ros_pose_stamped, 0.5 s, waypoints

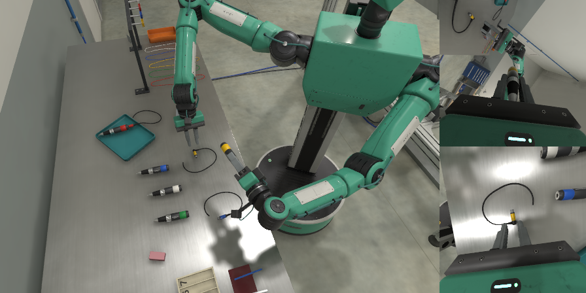R 378 -520 61, 27 19 -94, 60 -80 1, 21. L 524 -313 233, -68 -73 -1, 30 -29 91, 25. Camera 999 -200 936, -57 -19 -80, -31 95 0
right_pose: {position: {x: 0.3783, y: -0.5199, z: 0.0608}, orientation: {x: -0.935, y: -0.314, z: -0.161, w: 0.050}}
right_gripper: {position: 0.0214}
left_pose: {position: {x: 0.5243, y: -0.3135, z: 0.2330}, orientation: {x: 0.701, y: -0.111, z: -0.391, w: 0.586}}
left_gripper: {position: 0.0249}

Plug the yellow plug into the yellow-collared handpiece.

right_pose: {position: {x: 0.3925, y: -0.5097, z: 0.0131}, orientation: {x: -0.935, y: -0.312, z: -0.162, w: 0.049}}
right_gripper: {position: 0.0211}
left_pose: {position: {x: 0.5242, y: -0.3136, z: 0.2335}, orientation: {x: 0.700, y: -0.111, z: -0.392, w: 0.586}}
left_gripper: {position: 0.0000}
